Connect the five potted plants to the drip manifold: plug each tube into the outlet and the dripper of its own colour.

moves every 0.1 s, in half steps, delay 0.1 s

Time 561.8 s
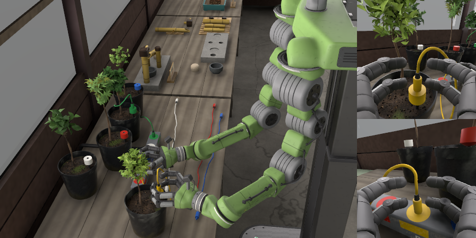C534 R451768574404499473473506596027t519479631i518522631m482521631r482478631e579747620 L473739511414499551551502586028t518522631i518478630m482479631r482522631e584741531

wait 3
R508498503502498500500 L510498499
R521498507502496500500 L521498491
R538496513506494499500 L536498485495502497500
R551494519510492499500 L547496479491502495500
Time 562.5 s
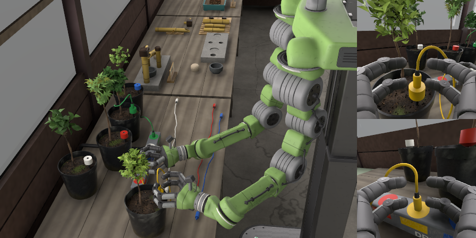C534 R455768575404500471471504596027t519479631i518522631m482521631r482478631e583748622 L476739509414500551551503586028t518522631i518478630m482479631r482522631e584740532

R554486524516490496500 L548488485487506494500
R549482531519490493500 L542482496483510492500
R543474532521488495500 L535478503478512491500
R541466543527486492500 L526474514475516492500
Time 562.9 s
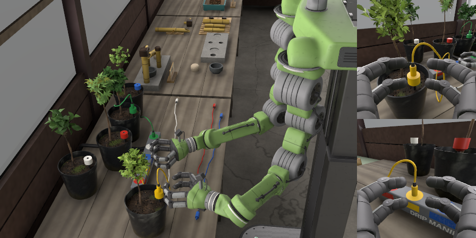C534 R465765580407508464463493593027t519479631i518522631m482521631r482478631e595749628 L485736507417510555556510582028t518522631i518478630m482479631r482522631e585739532

R539456557533486491500 L519464530468520491500
R539450573539490490500 L510464543462522489500
R539450583541492488500 L506472552462522489500
R536452592540494486500 L501486559464520489500e491494491
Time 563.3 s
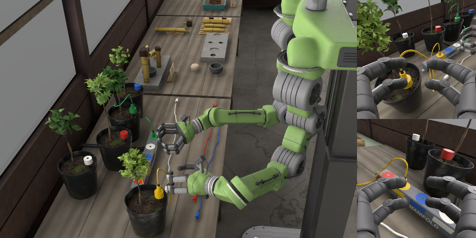C534 R473756594411525461455472585027t519479631i518522631m482521631r482478631e604748629 L487731515427531561568524569027t518522631i518478630m482479631r482522631e583736530

R534454596542496486500 L495498563464520489500e491498493
R535458602544498483500e501492496 L491510566464518487500e493498495
R536462610546498481500 L492522570463518485500
R532472619547498479500 L496530571463516485500
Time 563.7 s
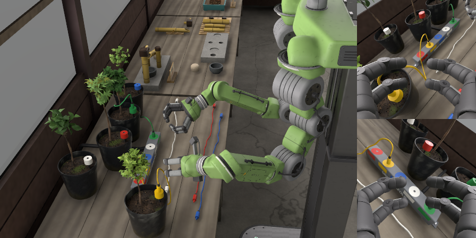C534 R480748615416545469448453572027t519479631i518522631m482521631r482478631e604746628 L486734529439553559579533552027t518522631i518478630m482479631r482522631e581736529

R527484625547498479500 L499532573463516485500
R521502628545498477500 L498534571463514485500
R513520629543496476500 L499534565466514487500
R505534629538496472500 L500536557468512489500
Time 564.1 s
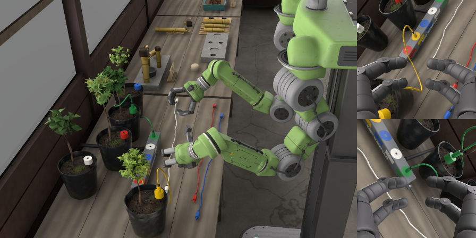C534 R485748641425565485439442553027t519479631i518522631m482521631r482478631e595745629 L486741543451573548587536534027t518522631i518478630m482479631r482522631e580735530

R501542627536496470500 L501538550468512491500
R498544626532494471500 L500538540468510491500
R498544624530492471500 L498540531470510490500
R500544623528492470500 L497544521470510490500
